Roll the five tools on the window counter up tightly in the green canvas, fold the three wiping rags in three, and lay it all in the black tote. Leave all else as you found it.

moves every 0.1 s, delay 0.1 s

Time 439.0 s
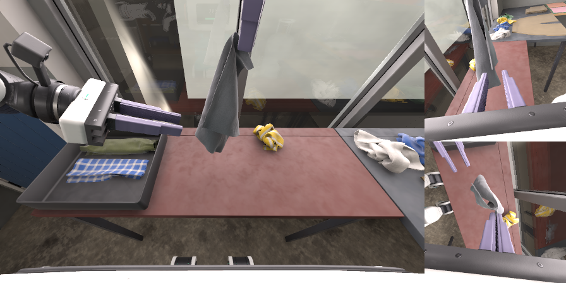C548 R516520319500597524536477590002e580479272 L483555308588543520522500402030e366532247 E500549

R501500501500508502500 L500500500
R501500501500507502500
R501500501500504501500e499497497
hold
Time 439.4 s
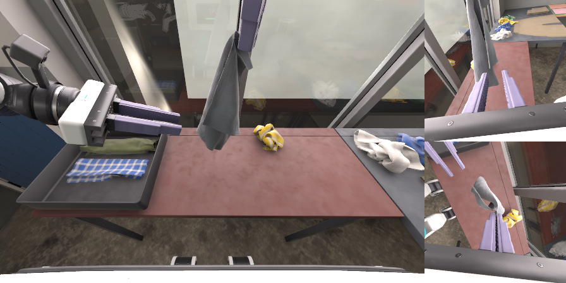C548 R516520320500597524547478585002e580479272 L483555309588542521523500403030e366533246 E500549

hold
hold
hold
hold
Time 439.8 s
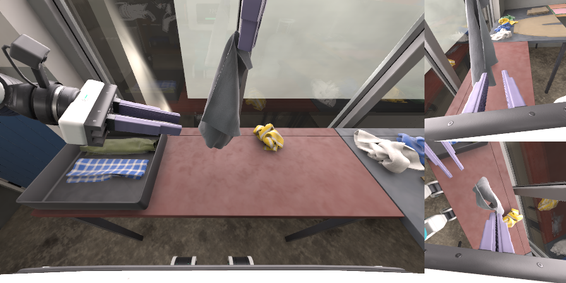C548 R517520320500597524548478585002e580478271 L483555309588542521523500403030e366532246 E500549

hold
hold
hold
hold
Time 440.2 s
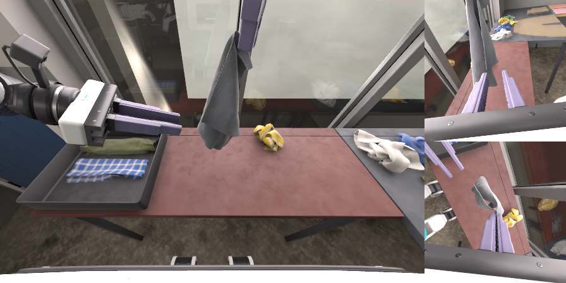C548 R517520320500597524548478585002e580478271 L483555309588542521523500403030e366532246 E500549

hold
hold
hold
hold
hold
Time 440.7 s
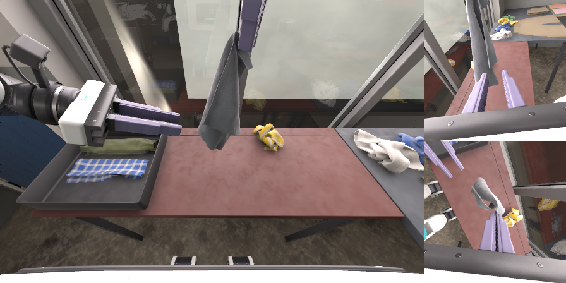C548 R517520320500597524548479585002e580478271 L483555309588542521523500403030e366532246 E500549

hold
hold
hold
hold
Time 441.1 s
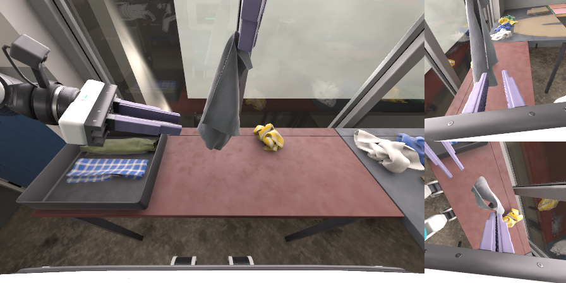C548 R517520320500597524548479585002e580478271 L483555309588542521523500403030e366532246 E500549

hold
hold
hold
hold
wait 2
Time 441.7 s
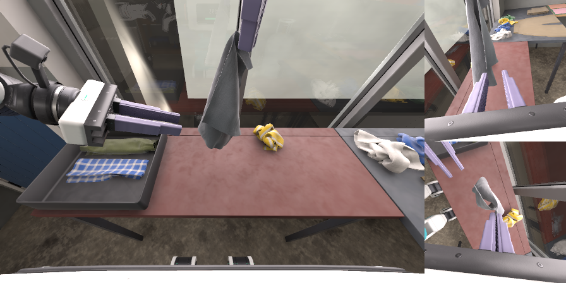C548 R517520320500597524548478585002e580478271 L483555309588542521523500403030e366532246 E500549

hold
hold
hold
hold
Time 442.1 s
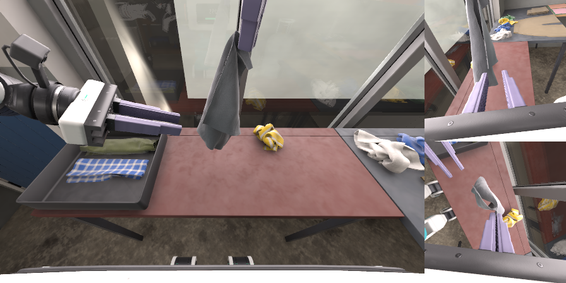C548 R517520320500597524548478585002e580478271 L483555309588542521523500403030e366532246 E500549

hold
L500500501500501501500
L503500506500505501500e505496514
L507501512500510501500e510495527
L509502515500513501500e513497533
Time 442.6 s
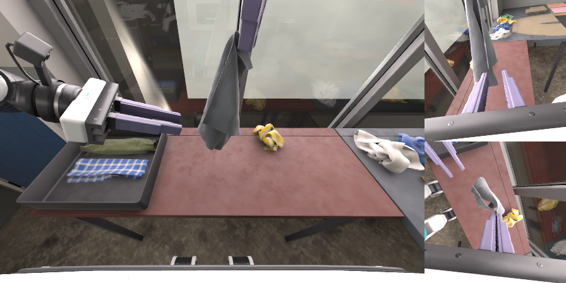C548 R517520320500597524548478585002e580478271 L484555310589543518519500402030e367532249 E500549

L509501513500513501494e515499533
L509500510500513501500e516499531
L509501509500513501500
L509502507500513501500
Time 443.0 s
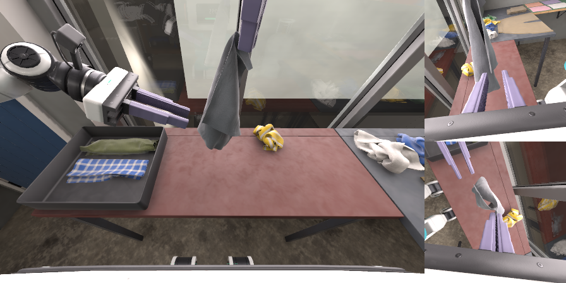C548 R517520320500597524548478585002e580478271 L488556315590544499499500400030e373531263 E500549

L509502504500512501500
L510503501500507501500e512507517
L511504499
L512506498
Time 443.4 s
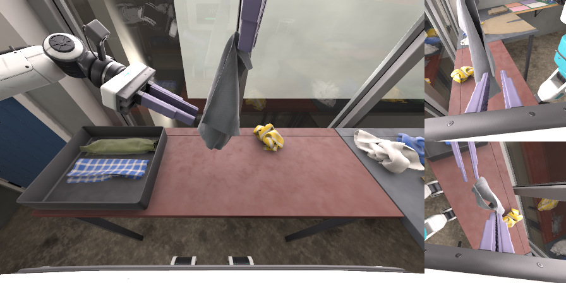C548 R517520320500597524548478585002e580478271 L492557317588545484483500402024e381533274 E500549

R500500500 L513507498
L512507498
L510506498
L508505498
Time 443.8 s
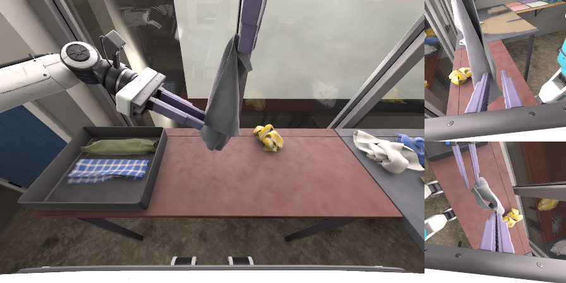C548 R517521320500597524548479585002e580478271 L497560316588545485483500401024e383535276 E500549

L506504499500500500494
L503502500
L501500501500500500488
L500500502
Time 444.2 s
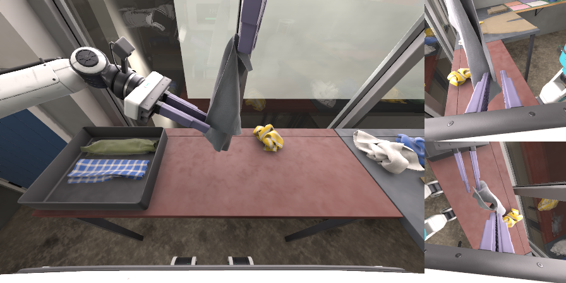C548 R517520320500597524548479585002e580478271 L500562315588546484483500402018e384536277 E500549

L500500502500500500494
L501500502500500500494
L501500501500500500495
L501500501
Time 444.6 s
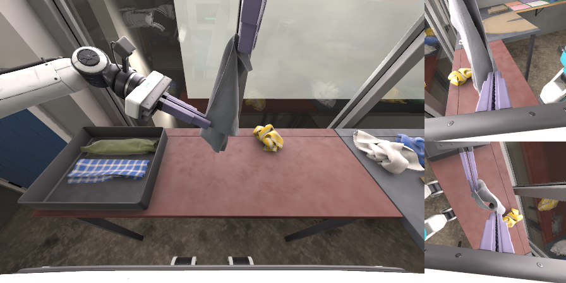C548 R517520320500597524548478585002e580478271 L500562316588546484483500402003e384536278 E500549

hold
hold
hold
hold
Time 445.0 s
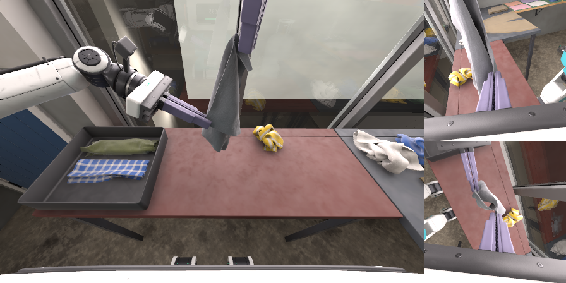C548 R517520320500597524548478585002e580478271 L500562317588546484483500402002e384536278 E500549

hold
hold
hold
hold
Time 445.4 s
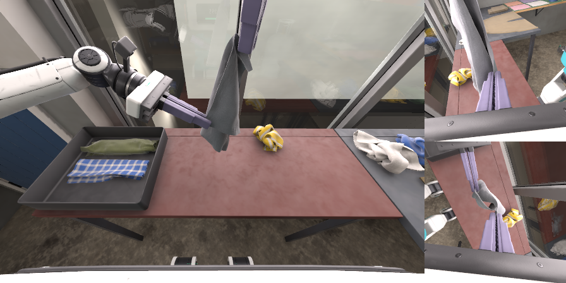C548 R517520320500597524548478585002e580478271 L500562317588546484483500402002e384536278 E500549

R501500499499498500500 L494498499501499503500
R502501499499496499500 L488496498501498507500
R502501498499495499500 L486495497501498509500
R502502497499494498500 L487495497501498509500
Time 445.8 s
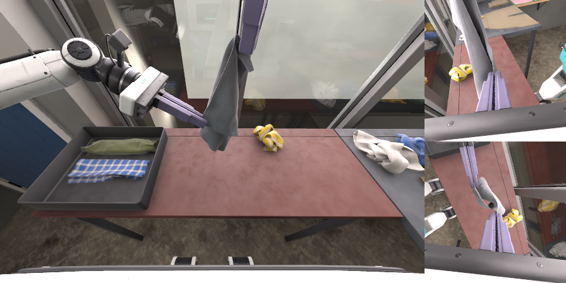C548 R517521320500597523544479587002e581479272 L497561316585551487485500401002e383533277 E500549

R502503496499494498500 L488494496501498509500
R503503495499495499500 L488494496501498509500
R503503495499495499500 L487494496501498508500
R503503495498494499500 L488493495501498508500
